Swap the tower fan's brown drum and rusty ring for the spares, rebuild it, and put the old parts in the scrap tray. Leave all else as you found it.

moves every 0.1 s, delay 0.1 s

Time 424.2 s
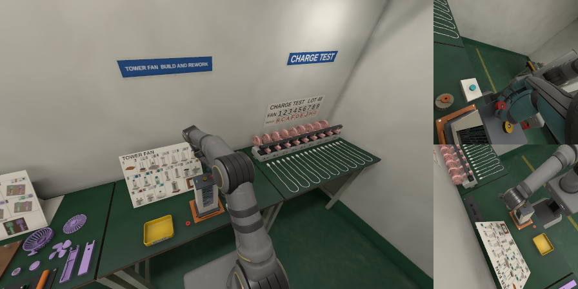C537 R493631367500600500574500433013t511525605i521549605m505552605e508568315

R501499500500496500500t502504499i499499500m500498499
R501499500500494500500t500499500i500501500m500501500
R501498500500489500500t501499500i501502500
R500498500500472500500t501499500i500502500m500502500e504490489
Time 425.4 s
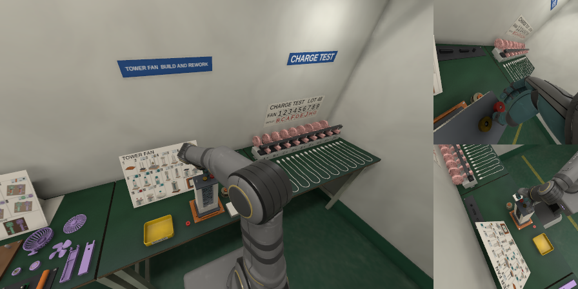C537 R492631367500600500570501572028t513519605i520559605m505559605e517553287

R500500500500433500500
R500499501500441501500
R500499501501450501500
R500498502501457501500
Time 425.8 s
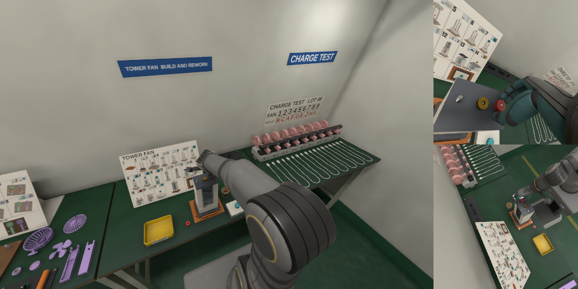C537 R492631367500600499504501600028t513519605i520559605m505559605e522551276

R501499502501460501500
R501499502500461501500
R501499502500461501500
R500499502500459500500
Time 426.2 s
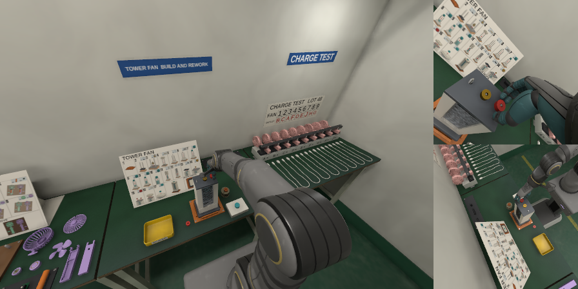C537 R492631367500600499458501591028t513519605i520559605m505559605e524551276

R499499501501452501500
R499499501501444501500
R499499502501437502500
R500499502501434501500
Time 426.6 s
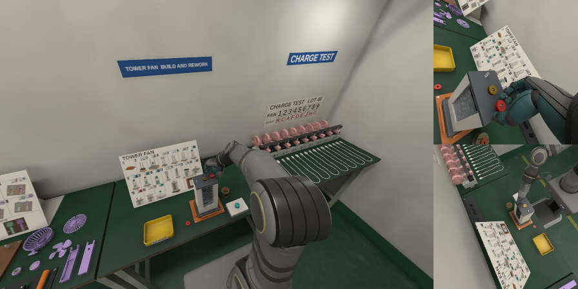C537 R492630367501600500413501549028t513519605i520559605m505559605e522552286

R500500501500432501500
R501500499500431501500
R501501499499431500500
R501501499499431500500
